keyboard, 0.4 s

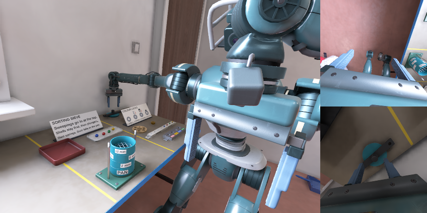R -299 362 1153, 1 100 0, -89 1 -46, 57. L 111 148 207, 0 100 0, -74 0 68, 110. Base. Camera 439, 3 28 96, 100 -10 0

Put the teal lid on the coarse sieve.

R> a3 f20 s3 x8
